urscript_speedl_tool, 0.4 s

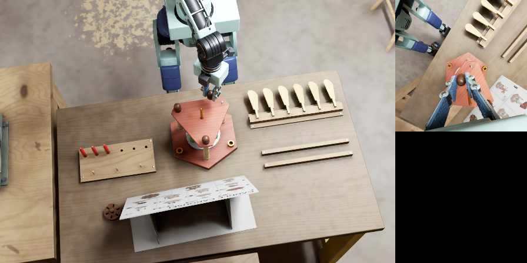R -19 1527 862, -3 100 0, 85 2 -53, 23. Base. Camera 1747, -4 90 43, 100 4 0

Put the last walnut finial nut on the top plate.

speedl(in_tool([0.038, 0.068, 0.044, 0.01, -0.01, -0.58]), a=5)
rq_move(253)
set_base([0.000, -0.001, 0.000])
